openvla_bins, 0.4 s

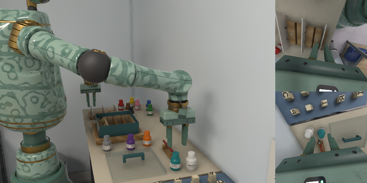R 135 177 906, 1 97 23, -97 7 -24, 42. L -261 73 1480, 2 97 24, -97 8 -24, 20. Base. Camera 1299, -2 -97 -24

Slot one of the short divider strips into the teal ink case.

128 128 128 128 128 128 97 128 148 133 128 128 128 47 128 128 128
